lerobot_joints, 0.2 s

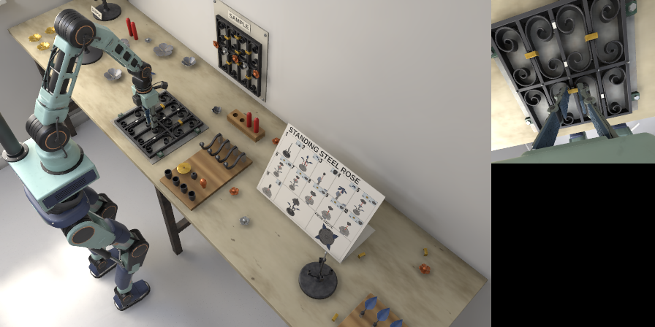R joints 0 29 7 124 -7 28 13, 421 45 48, -1 0 -100, -1 -100 0, 22. Torso joints 399. Base. Camera -162 -1185 1468, 40 45 -80, 74 -67 0
{"j1.pos": -0.3, "j2.pos": 29.1, "j3.pos": 7.1, "j4.pos": 123.5, "j5.pos": -7.1, "j6.pos": 28.2, "j7.pos": 13.2, "grip.pos": 16, "t1.pos": 398.8, "forward.pos": 0.0, "left.pos": 0.0, "turn_left.pos": 0.0}

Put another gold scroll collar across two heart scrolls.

{"j1.pos": -0.5, "j2.pos": 29.6, "j3.pos": 6.9, "j4.pos": 123.6, "j5.pos": -7.3, "j6.pos": 27.6, "j7.pos": 13.4, "grip.pos": 0, "t1.pos": 398.9, "forward.pos": 0.0, "left.pos": -0.2, "turn_left.pos": 0.0}
